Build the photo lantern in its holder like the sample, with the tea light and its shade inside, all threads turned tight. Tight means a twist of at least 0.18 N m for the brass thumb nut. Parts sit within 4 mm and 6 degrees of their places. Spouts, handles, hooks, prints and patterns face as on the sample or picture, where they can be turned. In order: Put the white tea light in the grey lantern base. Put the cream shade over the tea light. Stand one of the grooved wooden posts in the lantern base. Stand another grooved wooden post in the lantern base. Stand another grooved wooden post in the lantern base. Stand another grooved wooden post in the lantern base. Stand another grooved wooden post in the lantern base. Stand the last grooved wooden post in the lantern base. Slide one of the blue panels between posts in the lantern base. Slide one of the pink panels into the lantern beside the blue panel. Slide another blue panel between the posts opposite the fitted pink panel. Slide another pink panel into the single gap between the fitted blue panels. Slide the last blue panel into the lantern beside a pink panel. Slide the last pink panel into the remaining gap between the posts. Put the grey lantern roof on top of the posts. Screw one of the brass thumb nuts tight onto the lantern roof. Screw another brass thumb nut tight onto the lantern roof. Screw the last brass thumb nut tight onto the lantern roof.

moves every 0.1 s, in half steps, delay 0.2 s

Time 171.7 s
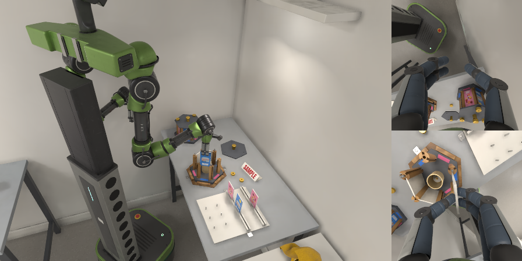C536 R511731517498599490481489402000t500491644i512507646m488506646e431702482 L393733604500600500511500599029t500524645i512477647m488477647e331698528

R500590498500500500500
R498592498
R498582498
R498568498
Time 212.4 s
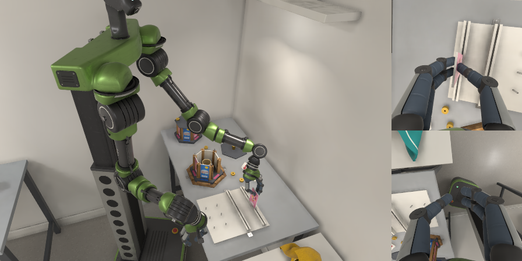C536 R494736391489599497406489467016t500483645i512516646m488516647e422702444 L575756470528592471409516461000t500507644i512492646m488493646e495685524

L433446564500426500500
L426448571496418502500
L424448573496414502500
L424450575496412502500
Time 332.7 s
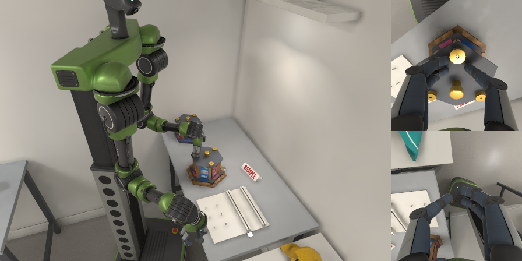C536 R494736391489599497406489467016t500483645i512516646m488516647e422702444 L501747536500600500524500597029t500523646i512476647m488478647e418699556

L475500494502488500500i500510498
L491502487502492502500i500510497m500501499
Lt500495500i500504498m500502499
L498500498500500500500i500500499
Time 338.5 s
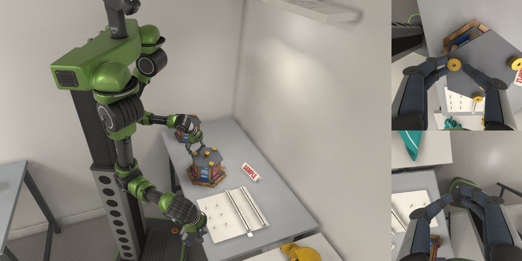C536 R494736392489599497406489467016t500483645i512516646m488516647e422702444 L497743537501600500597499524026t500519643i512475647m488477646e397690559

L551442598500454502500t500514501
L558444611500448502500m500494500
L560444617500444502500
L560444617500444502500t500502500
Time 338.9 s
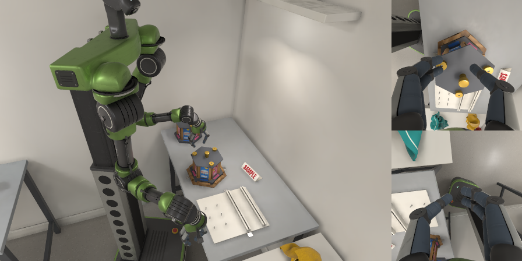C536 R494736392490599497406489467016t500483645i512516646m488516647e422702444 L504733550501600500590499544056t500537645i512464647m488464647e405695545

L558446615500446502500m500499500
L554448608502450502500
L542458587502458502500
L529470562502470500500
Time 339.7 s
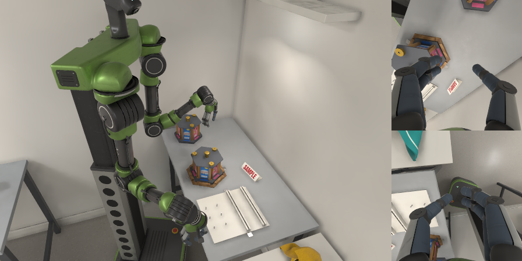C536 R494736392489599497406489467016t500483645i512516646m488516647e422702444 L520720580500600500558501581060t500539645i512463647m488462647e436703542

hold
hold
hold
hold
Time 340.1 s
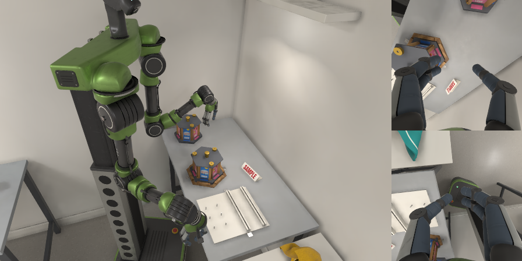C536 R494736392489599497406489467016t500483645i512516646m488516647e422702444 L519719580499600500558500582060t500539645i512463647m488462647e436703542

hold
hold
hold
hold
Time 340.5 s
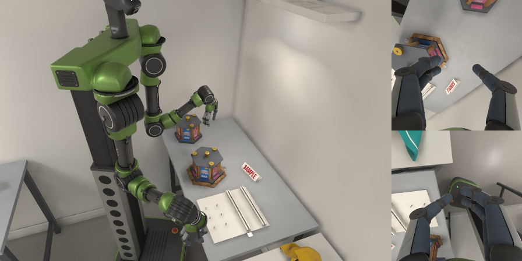C536 R494736392489599497406489467016t500483645i512516646m488516647e422702444 L520719580500600500558500582060t500539645i512463647m488462647e436703542

hold
hold
hold
hold
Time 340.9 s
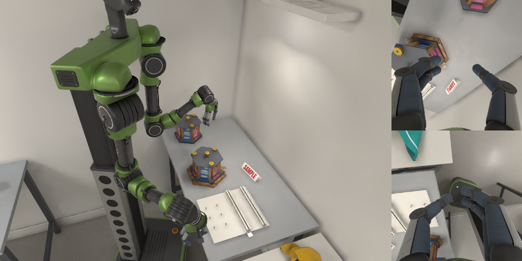C536 R494736392489599497406489467016t500483645i512516646m488516647e422702444 L520719580500600500558500582060t500539645i512463647m488462647e436703542

done
